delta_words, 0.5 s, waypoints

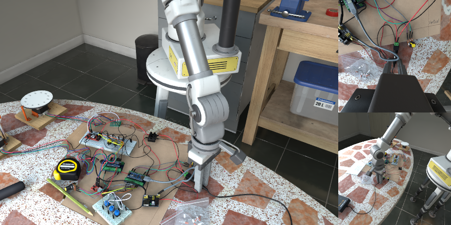R 88 612 483, 0 100 0, 67 0 74, 16. Camera 625, 0 62 79, 100 -1 0

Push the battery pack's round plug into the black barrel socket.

R up 29 away 1 ccw 3 tipleft 1 open 16
